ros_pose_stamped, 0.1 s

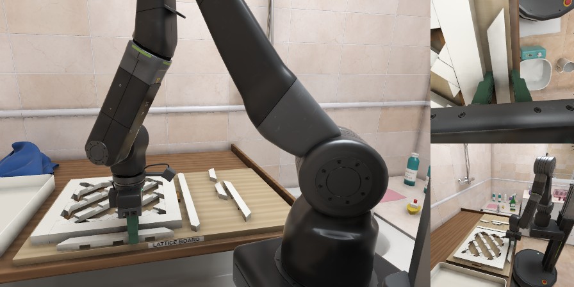R 325 308 834, 0 0 -100, -99 10 0, 28. Base. Camera -267 312 1201, 92 -31 -26, -32 -95 1
pose: {position: {x: 0.3248, y: 0.3083, z: 0.8336}, orientation: {x: 0.671, y: -0.742, z: -0.001, w: 0.002}}
gripper: {position: 0.0281}
base: {forward: 0.0000, left: 0.0000, turn_left: 0.000}

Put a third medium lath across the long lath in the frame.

pose: {position: {x: 0.3251, y: 0.3085, z: 0.8333}, orientation: {x: 0.670, y: -0.742, z: -0.001, w: 0.002}}
gripper: {position: 0.0001}
base: {forward: 0.0001, left: 0.0001, turn_left: 0.000}
